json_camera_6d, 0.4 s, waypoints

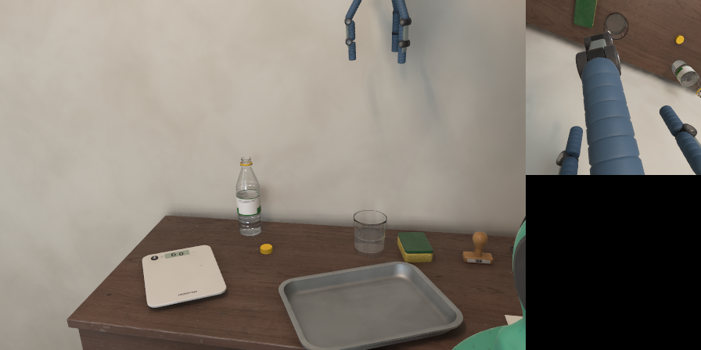R 257 -256 1030, 9 90 43, -60 39 -69, 112. Camera 614, -5 -93 -36
{"arm": {"position": [0.257, -0.256, 1.030], "rotation": [0.792, 0.195, -0.579, -0.604, 0.391, -0.695], "gripper": 0.112}}

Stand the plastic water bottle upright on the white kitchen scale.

{"arm": {"position": [0.198, -0.229, 1.059], "rotation": [0.973, 0.024, -0.230, -0.211, 0.506, -0.836], "gripper": 0.103}}
